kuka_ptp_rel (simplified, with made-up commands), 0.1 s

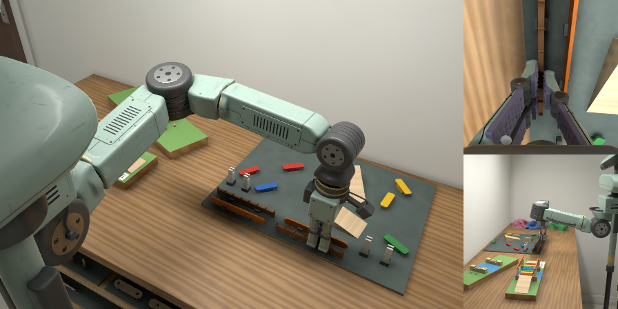R joints -1 102 90 101 79 87 -3, 554 -392 35, 0 0 -100, 99 -11 0, 5. Torso joints 618. Base. Camera -66 -453 693, 74 32 -60, 41 -91 2

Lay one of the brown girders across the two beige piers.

PTP_REL {A1 -0.01, A2 0.58, A3 -0.65, A4 -0.29, A5 -0.69, A6 0.58, A7 0.17}
GRIP(0.0)
